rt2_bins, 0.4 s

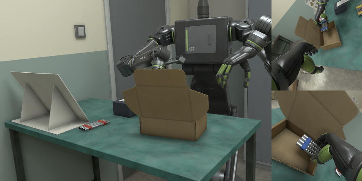R 524 -75 122, -1 1 -100, 100 0 -1, 52, tips 15 12 125, 21 80 125, 4 78 125, -12 77 122, -27 74 109. L 544 235 212, 0 0 -100, -33 95 0, 60, tips 15 -9 124, 21 -84 125, 4 -84 125, -12 -85 122, -28 -87 110. Base. Camera 1549 375 399, -86 -47 -19, -46 88 -6

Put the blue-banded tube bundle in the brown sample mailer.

0 127 171 77 128 127 126 158 128 128 128 128 128 128 128 128 128 128 128 128 128 128 128 128 128 128 128 128 128 95 128 128 128 128 128 128 128 128 128 128 128 128 128 128 128 128 128 128
